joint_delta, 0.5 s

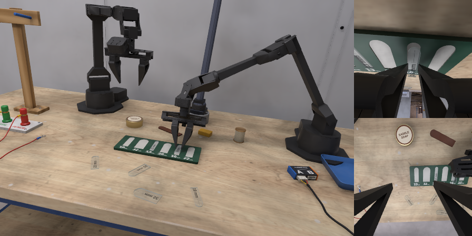R joints 52 3 89 0 88 43, 292 -177 1011, 0 0 -100, -15 99 0, 66. L joints 75 35 84 -41 62 103, 307 18 827, 59 8 -81, -14 99 -1, 16. Camera 984 223 1194, -89 -29 -36, -33 94 7

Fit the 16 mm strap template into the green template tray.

R500500500500500500499 L509501500497506510499
